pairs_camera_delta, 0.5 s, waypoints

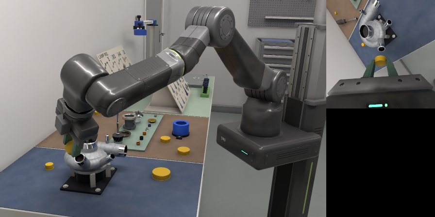R -224 92 803, -30 69 66, 60 67 -43, 32. Camera 507, 2 -95 -30

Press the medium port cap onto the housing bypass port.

position x=-2 y=+8 z=+2 rotation rx=+0.5 ry=-0.2 rz=+0.5 grip=-32
